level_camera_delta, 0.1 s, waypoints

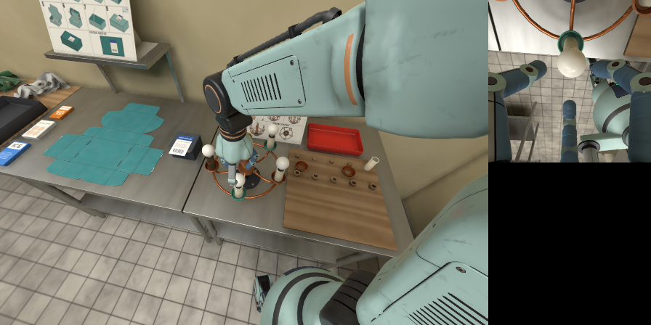R -22 433 288, 1 100 0, 80 -1 -61, 58, tips 0 -37 147, 32 18 147, -32 18 147. Base. Head -4 54. Camera 1547, 0 81 59, 100 0 0

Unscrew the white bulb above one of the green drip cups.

R501504500500498500501t500500500i500500500m500500500 B500500500
